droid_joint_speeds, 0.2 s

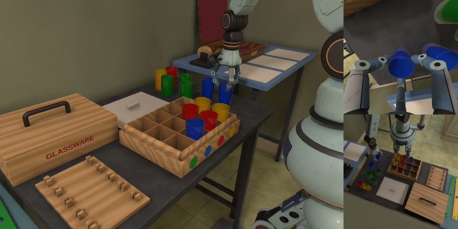R joints 33 26 118 7 30 22, 345 -233 99, 0 0 -100, 49 -87 0, 51, tips 0 -33 146, 29 17 146, -30 17 146. Torso joints 289. Base. Camera 91 768 482, 40 -79 -46, -89 -46 3

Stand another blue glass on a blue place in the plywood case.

[-0.21, -0.44, 0.08, -0.10, 0.35, 0.49, 0.75, 0.000, 0.000, 0.000, 0.000, 0.000, 0.000, 0.000, 0.000, 0.000, 0.000, 0.000, 0.000, 0.00]
